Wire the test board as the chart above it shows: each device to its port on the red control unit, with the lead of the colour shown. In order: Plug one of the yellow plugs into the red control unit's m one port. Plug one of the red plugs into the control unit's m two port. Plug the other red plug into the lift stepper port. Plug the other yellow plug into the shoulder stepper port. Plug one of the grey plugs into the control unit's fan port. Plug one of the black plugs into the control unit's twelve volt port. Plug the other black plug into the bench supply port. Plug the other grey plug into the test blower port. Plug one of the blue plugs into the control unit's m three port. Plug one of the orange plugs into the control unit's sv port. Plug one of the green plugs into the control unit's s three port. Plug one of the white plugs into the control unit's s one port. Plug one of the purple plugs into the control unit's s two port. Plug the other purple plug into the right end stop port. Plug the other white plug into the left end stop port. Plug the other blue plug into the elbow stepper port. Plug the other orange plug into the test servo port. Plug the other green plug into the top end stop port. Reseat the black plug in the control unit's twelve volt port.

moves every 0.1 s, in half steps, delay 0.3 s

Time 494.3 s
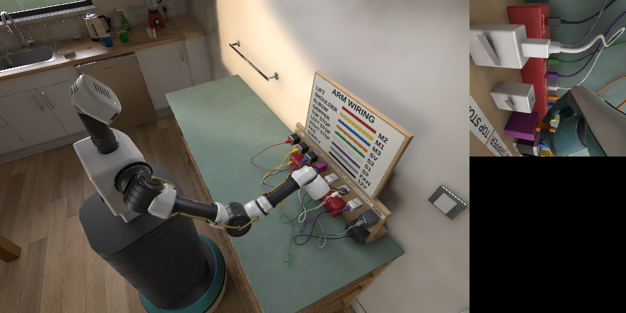C546 R579724430523509597489599493000t514539622i516560625m507545563r490543556l478542551e492708366

R498488506t503508497i502490496
R498490506t499499500i499500500
R498490504t499497500i497502500
R497490503503500499500t499495500i498503500
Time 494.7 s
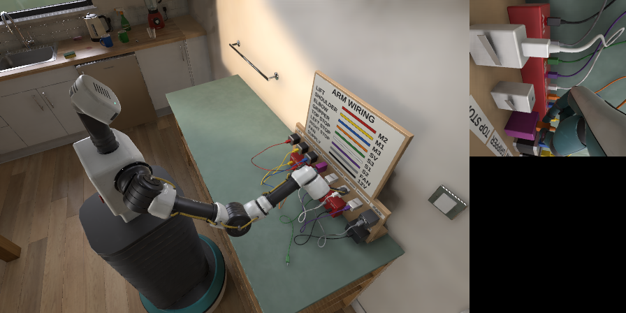C546 R579724430523509597489599493000t515539622i518561625m507545563r490543556l478542551e492708365

Rt500495500i500503499
hold
hold
Ri500499500
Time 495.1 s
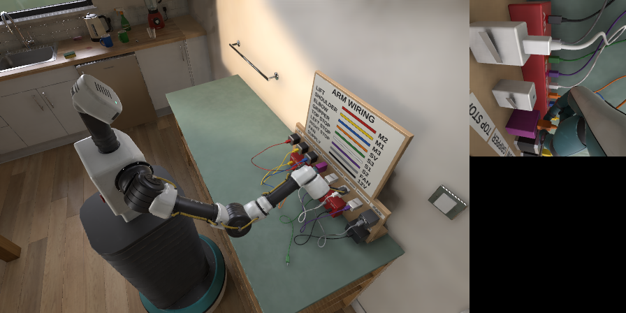C546 R579724431523508597490599494007t513534622i515566625m507545563r490543556l478542551e492708365

hold
Ri500498500
hold
Rt501496501i499500500m500499503r500499502l500499501
R497496497t501495502i500501500m500499506r500498506l501497503
R495494491t501494502i500502500r500499504l500499504
R491488481m500498505r500497504l500499503
